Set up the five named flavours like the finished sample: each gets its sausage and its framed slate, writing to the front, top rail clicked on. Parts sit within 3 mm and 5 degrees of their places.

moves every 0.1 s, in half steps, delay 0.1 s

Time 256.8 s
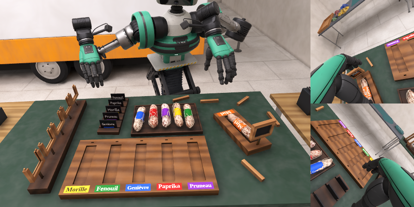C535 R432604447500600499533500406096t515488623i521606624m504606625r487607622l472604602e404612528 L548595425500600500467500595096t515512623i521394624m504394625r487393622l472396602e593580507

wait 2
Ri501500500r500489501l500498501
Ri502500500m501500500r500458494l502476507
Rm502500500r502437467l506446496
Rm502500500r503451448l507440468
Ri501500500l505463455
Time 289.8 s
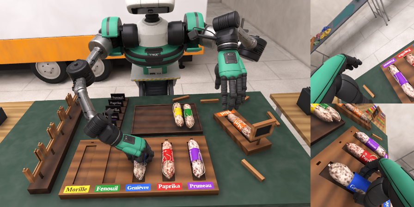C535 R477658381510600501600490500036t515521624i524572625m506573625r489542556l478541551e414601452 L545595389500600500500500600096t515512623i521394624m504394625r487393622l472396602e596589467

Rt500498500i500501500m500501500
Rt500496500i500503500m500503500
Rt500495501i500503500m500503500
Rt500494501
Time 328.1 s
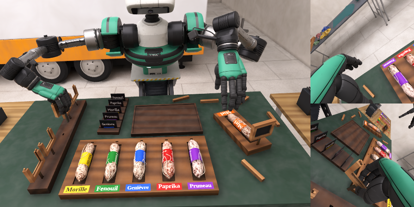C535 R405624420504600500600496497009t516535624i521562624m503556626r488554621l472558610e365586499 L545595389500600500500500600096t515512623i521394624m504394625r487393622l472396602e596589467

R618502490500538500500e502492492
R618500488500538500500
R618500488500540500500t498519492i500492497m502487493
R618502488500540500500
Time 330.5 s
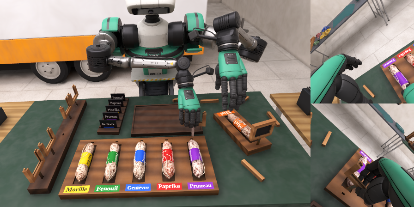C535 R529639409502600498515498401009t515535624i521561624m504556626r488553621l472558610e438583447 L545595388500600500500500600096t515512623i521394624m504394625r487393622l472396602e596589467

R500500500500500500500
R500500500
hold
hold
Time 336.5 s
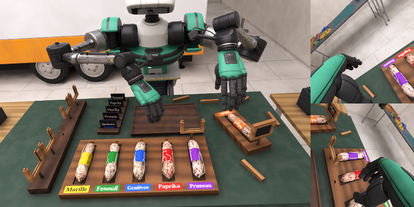C535 R485624406503600502576499435034t515522624i521571625m504572626r487572622l473573610e390584463 L545595389500600500500500600096t515512623i521394624m504394625r487393622l472396602e596589467

R381508488502466500500
R383504488502466500500
R383504488500464502500
R383504488500464502500
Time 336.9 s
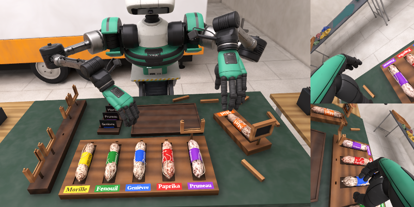C535 R462625403502600503589499454034t515522624i521571625m504572626r487572622l473573610e380587472 L545595388500600500500500600096t515512623i521394624m504394625r487393622l472396602e596589467

R383506486500464500500e479504527
R383506486500466500500e485500521
R383506488498466502500e492498508
R383504488498464502500
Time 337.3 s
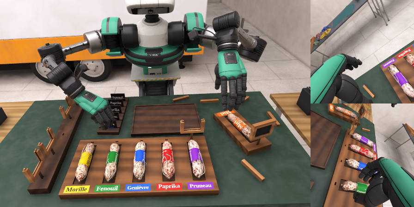C535 R438627400501600502597499476034t515522624i521571625m504572626r487572622l473573610e376588476 L545595388500600500500500600096t515512623i521394624m504394625r487393622l472396602e596589467

R383504488500464500500
R383504486500466500500
R383506486498466502500
R383504486498466502500
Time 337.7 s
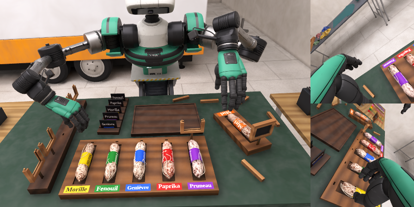C535 R414628397501600501600499499034t515522624i521571625m504572626r487572622l473573610e378589474 L545595388500600500500500600096t515512623i521394624m504394625r487393622l472396602e596589467

R387504486498466502500
R401502488500470502500
R424502491500476502500
R458500496500486502500
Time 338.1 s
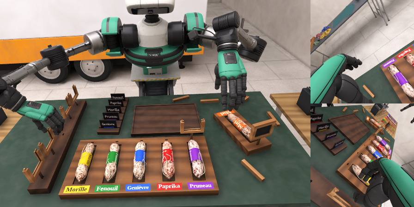C535 R393629395501600500598499521034t515522624i521571625m504572626r487572622l473573610e388586464 L545595388500600500500500600096t515512623i521394624m504394625r487393622l472396602e596589467

hold
hold
R500498498
hold
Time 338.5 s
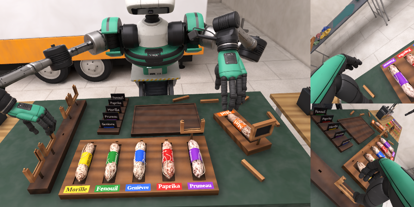C535 R389630394501600500597499525034t515522624i521571625m504572626r487572622l473573610e390586462 L545595389500600500500500600096t515512623i521394624m504394625r487393622l472396602e596589467

hold
hold
R494516498500500496500t500504500i500496500m500496500r500496500l500496500
R490536498500498492500t500507499i500498500m500498499
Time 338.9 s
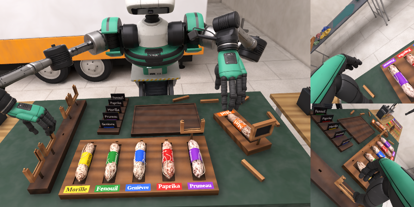C535 R389630394500600500597500525034t515522624i521571625m504571626r487572622l473573610e391585461 L545595388500600500500500600096t515512623i521394624m504394625r487393622l472396602e596589467

R492558498t500502500m500498500r500498500l500499500
R500568498500500498500t500502500i500499500m500499500r500499500l500499500
R502562498t501510498i500494499m500496499
R502550500t500501500i500499500m500499500
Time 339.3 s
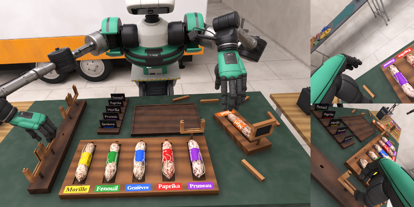C535 R388642394504600500597496525026t515527624i521568625m504568625r487568622l473570610e396590458 L545596388500600500500500600096t515512623i521394624m504394625r487393622l472396602e596589467

R502536500t499497500
R502530502t499494501i500502501
R502518500
hold
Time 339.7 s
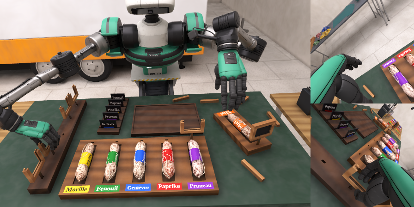C535 R388649394504600500597496525026t515527624i521568625m504568625r487568622l473570610e398593457 L545595388500600500500500600096t515512623i521394624m504394625r487393622l472396602e596589467

R500498500
Rt500502500i500497500m500497500r500497500l500497500
Rt500505500i500494500m500495500r500495500l500495500
R500500500i500494500m500495500r500495500l500495500
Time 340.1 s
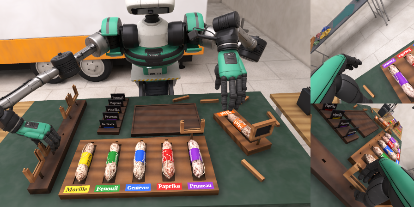C535 R388649394504600500597496525024t515527624i521566626m504566625r487566622l473568610e398592457 L545595388500600500500500600096t515512623i521394624m504394625r487393622l472396602e596589467

Rt500504500i500494500m500495500r500495500l500494500
Rt500503500i500494500m500495500r500495500l500494500
Rt500504500i500494500m500495500r500495500l500494500
Rt500499500i500499499m500495500r500495500l500494500
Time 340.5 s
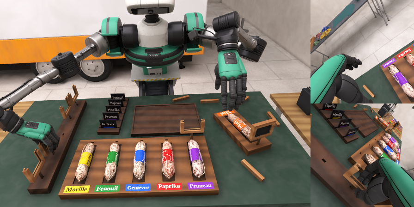C535 R388649394504600500597496525013t515532624i521559626m504559625r487560622l472560610e398592457 L545595388500600500500500600096t515512623i521394624m504394625r487393622l472396602e596589467

Rm500495500r500495500l500494500
Rm500494500r500494500
Rt500506498i500496499m500499499
Rt501517495i500491498m500498498
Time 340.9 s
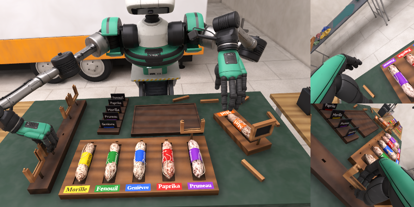C535 R388649394504600500597496525012t515529625i521559625m504554626r487553622l472554610e398592457 L545595388500600500500500600096t515512623i521394624m504394625r487393622l472396602e596589467

Rt502525491i499487496m500496497
Rt502526491i499486495m501494497r501496498
Ri499485494m501493496r501495498
hold
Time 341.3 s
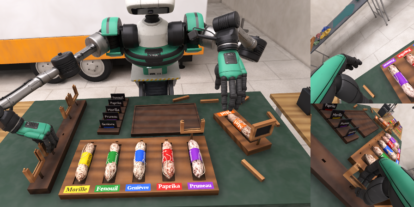C535 R389649394504600500597496525008t516533624i520558626m504555625r487552622l472553610e398592457 L545595388500600500500500600096t515512623i521394624m504394625r487393622l472396602e596589467

hold
Rm500493497
hold
R498488500
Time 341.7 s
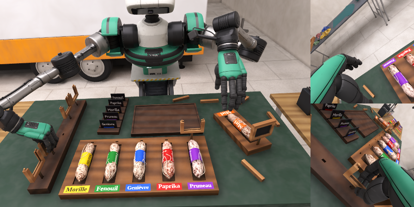C535 R388649394504600500597496525008t516533624i520558626m504555625r487551622l472553610e398592457 L545595388500600500500500600096t515512623i521394624m504394625r487393622l472396602e596589467

R496468500
R500452500500502500500
R510448504500508500500e438488542
R518452507500518500500
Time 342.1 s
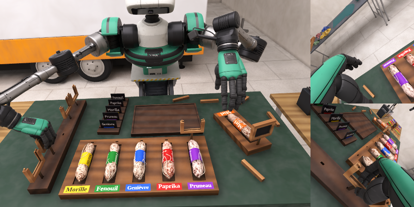C535 R389641393504600500597497523008t516533624i520558626m504555625r487551622l472553610e393590461 L545595388500600500500500600096t515512623i521394624m504394625r487393622l472396602e596589467

R534460513500528500500t500524491i500484494
R547468514500536500500
R555470516500542498500
R557472516500544498500
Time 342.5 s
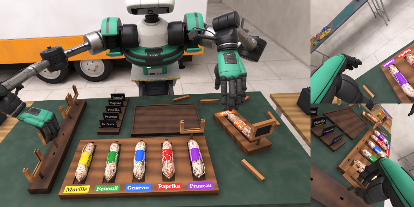C535 R397634396503600499600497500008t516533624i522558626m504555625r487551622l472553610e378590474 L545595388500600500500500600096t515512623i521394624m504394625r487393622l472396602e596589467

R557474516500542498500
R557480518500542500500
R557484516500542500500
R559488516500542498500
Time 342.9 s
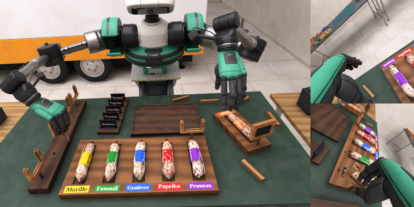C535 R408630399502600498596497472008t516533624i522558626m504555625r487551622l472553610e371590485 L545595388500600500500500600096t515512623i521394624m504394625r487393622l472396602e596589467

R561494516500542498500
R561498516500542500500t499525490m501494497
R561500516500542500500
R561502516500542500500
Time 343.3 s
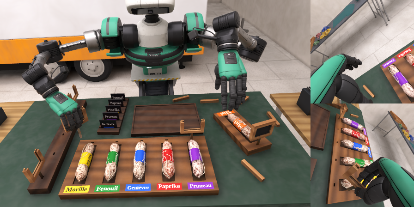C535 R421629402502600498584497446008t516533624i522558626m505555625r487551622l472553610e368589492 L545595388500600500500500600096t515512623i521394624m504394625r487393622l472396602e596589467

R559506514500544500500
R559510514500544500500
R557514514500542500500
R557516514498542500500
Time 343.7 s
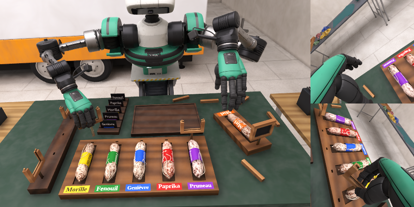C535 R432631405501600498565497424008t516533624i522558626m505555625r487551622l472553610e367589493 L545595388500600500500500600096t515512623i521394624m504394625r487393622l472396602e596589467

R557520514498542498500
R557524514500544498500
R555528514500544500500
R550528512500540500500
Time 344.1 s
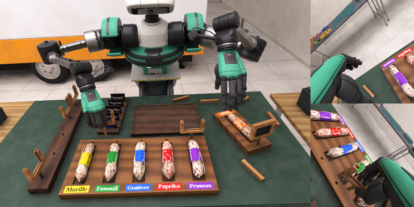C535 R444635409501600497540497408008t516533624i522558626m505555625r487551622l472553610e369591489 L545595389500600500500500600096t515512623i521394624m504394625r487393622l472396602e596589467

R542522510498534500500
R532516507500526500500
R518508503500516500500e509500482
R506502502
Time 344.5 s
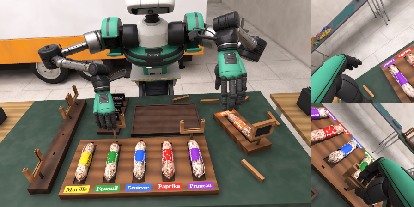C535 R451639410501600497523497403008t516533624i522558626m505555625r487551622l472553610e372593483 L545595388500600500500500600096t515512623i521394624m504394625r487393622l472396602e596589467

hold
hold
R498510494504500498500
R496520488508500496500
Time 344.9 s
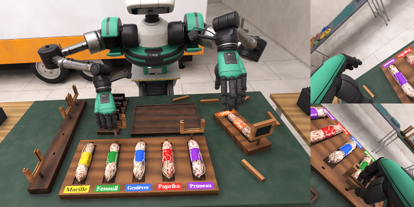C535 R451639410501600498522498402008t516533624i522558626m505555625r487551622l472553610e373592483 L545595389500600500500500600096t515512623i521394624m504394625r487393622l472396602e596589467

R498524490
R500520496504500498500i498484493m500495498
hold
hold
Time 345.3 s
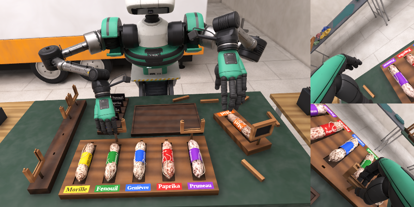C535 R450644409503600502522501402008t516533624i521557626m505555626r487551622l472553610e373594482 L545595388500600500500500600096t515512623i521394624m504394625r487393622l472396602e596589467

hold
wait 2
R498506500
R500514500
R500520502
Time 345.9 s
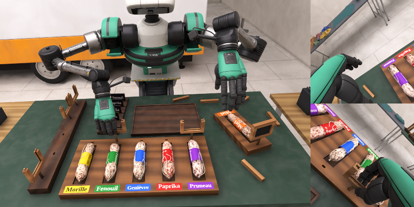C535 R450645409503600502522501402008t515533624i521557626m504555626r487551622l472553610e373594482 L545595388500600500500500600096t515512623i521394624m504394625r487393622l472396602e596589467

R500518502500498500500t499518494i499488495m500496498
Rt500506498i500496498m500499499r500499499
R500504500t500499500i500501500m500501500r500501500l500501500
Rt500499500i500501500r500502500l500502500
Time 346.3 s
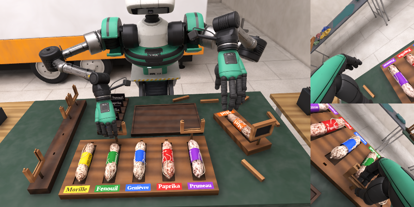C535 R450647409503600502523501403011t516531624i521559625m504556625r487552622l472554610e373595482 L545595388500600500500500600096t515512623i521394624m504394625r487393622l472396602e596589467

Rt500499500i500502500m500502500r500502500l500503500
Rt500498500i500502500m500503500r500503500l500503500
Rt500495500i500506500m500507500r500507500l500506500
Ri500506500m500509500r501508499l500509500
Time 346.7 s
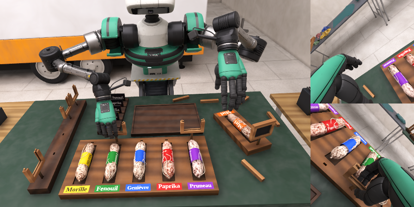C535 R450648409503600502523501403018t515528624i521562626m504560626r487556622l472558610e373595482 L545595388500600500500500600096t515512623i521394624m504394625r487393622l472396602e596589467

Rt500498500r500509500
Rr500508500l500507500
Rt500501500l500505500
hold
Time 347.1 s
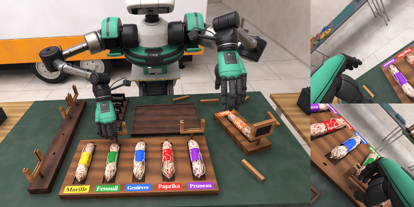C535 R450648409503600502523501403025t515526624i521566626m504567626r487566621l472568610e373595482 L545595388500600500500500600096t515512623i521394624m504394625r487393622l472396602e596589467

hold
R500472500
R500446500
R500420502
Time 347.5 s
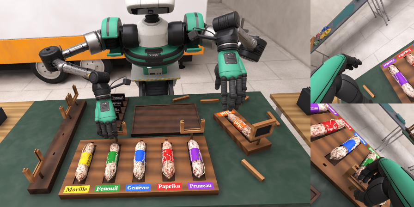C535 R450643409503600501523501403025t515527624i521566626m504567626r487567621l472569610e373594482 L545595388500600500500500600096t515512623i521394624m504394625r487393622l472396602e596589467

R498416502500502500500t500498500i500502500m500502500r500502500l500502500
R484422491500512500500t500495500i500505500m500505500r500505500l500505500
R467438479500522500500e504476494
R453456468500532500500e502480496
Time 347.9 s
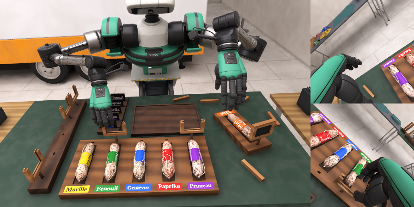C535 R447628407503600501515501401033t515523624i521570626m504571626r487571622l472573610e373589481 L545595389500600500500500600096t515512623i521394624m504394625r487393622l472396602e596589467

R445468462500538502500e502486494
R443478462500540502500e504492492
R443478462498540502500
R443476462498538500500
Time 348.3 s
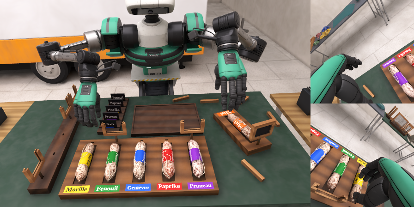C535 R436623399502600500489501401034t515522624i521571626m504572626r487572622l472574610e374587480 L545595388500600500500500600096t515512623i521394624m504394625r487393622l472396602e596589467

R443476462500538500500
R443476462500540502500
R443476462500540502500
R443478462500540502500
